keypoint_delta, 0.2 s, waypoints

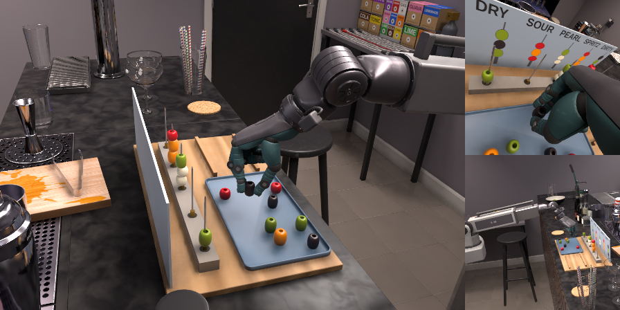R 44 376 601, -5 99 -13, -92 0 39, 12, tips 15 33 122, 23 60 122, 6 60 123, -8 29 71, -17 31 63. Base. Camera 471, 2 47 88, 100 -4 0

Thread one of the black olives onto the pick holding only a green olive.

R482472465488500505510500496t501508498i500497499m500497499r500500497l501500498 B500500500
